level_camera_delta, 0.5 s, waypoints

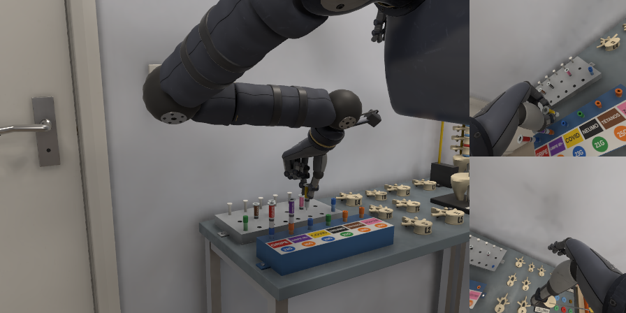R 375 -71 1022, 0 100 0, -31 0 95, 96, tips 15 -12 123, 21 106 124, 4 106 125, -13 107 122, -28 104 102. L 155 265 868, -3 100 6, 46 6 -89, 0, tips 15 -35 124, 16 -57 126, 6 -44 65, -10 -42 57, -21 -41 52. Camera 367, 0 21 98, 100 2 0

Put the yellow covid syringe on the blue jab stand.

R500500500 L501501493499500500500t501492497i501507497m500500501r500500500l501500501
